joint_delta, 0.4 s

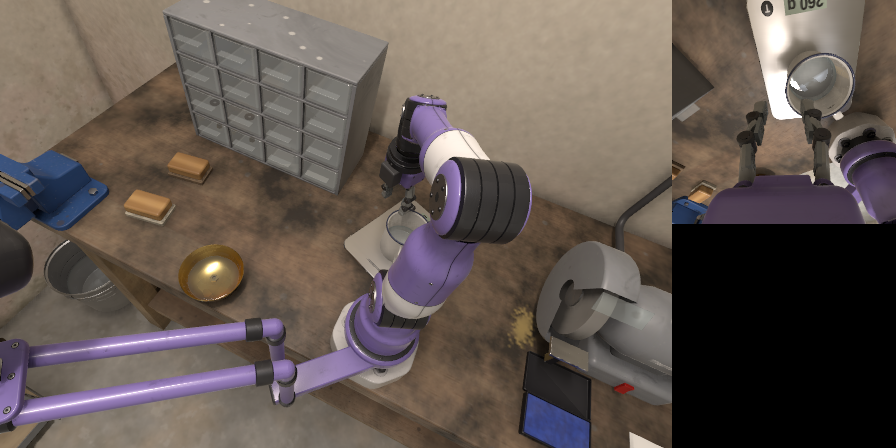R joints 22 -10 128 9 58 45, 205 -111 1018, 3 -11 -99, -97 -26 -1, 37. Camera -132 191 1525, 51 -28 -82, -34 -93 11

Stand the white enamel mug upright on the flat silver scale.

R467486419539601491544
